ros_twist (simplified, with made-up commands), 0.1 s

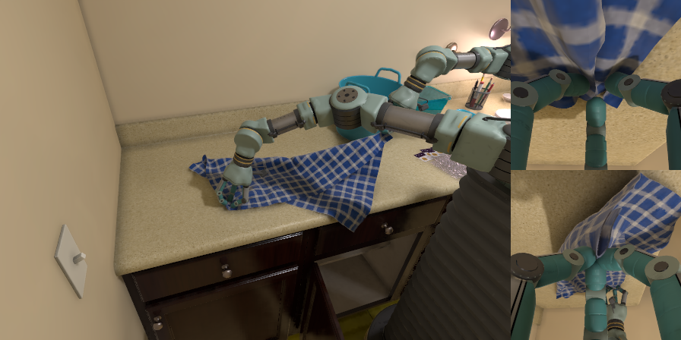R 460 185 189, 4 40 -91, -81 54 20, 0, tips 0 -9 144, 6 6 144, -4 2 143. L 436 726 15, -3 31 -95, -81 -56 -15, 15, tips 0 17 144, 12 -8 144, -13 -7 144. Camera -286 857 674, 77 -23 -59, -28 -96 1

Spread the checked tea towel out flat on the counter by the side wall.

right_twist: {linear: {x: 0.000, y: 0.000, z: 0.000}, angular: {x: 0.00, y: 0.00, z: 0.00}}
right_gripper: {position: 0.011}
right_thumb: {thumb_x: 0.000, thumb_y: 0.000, thumb_z: 0.000}
right_index: {index_x: 0.000, index_y: 0.000, index_z: 0.000}
right_middle: {middle_x: 0.000, middle_y: 0.000, middle_z: 0.000}
left_twist: {linear: {x: 0.000, y: 0.000, z: 0.000}, angular: {x: 0.00, y: 0.00, z: 0.00}}
left_gripper: {position: 0.000}
left_thumb: {thumb_x: 0.000, thumb_y: 0.000, thumb_z: 0.000}
left_index: {index_x: 0.000, index_y: 0.000, index_z: 0.000}
left_middle: {middle_x: 0.000, middle_y: 0.000, middle_z: 0.000}
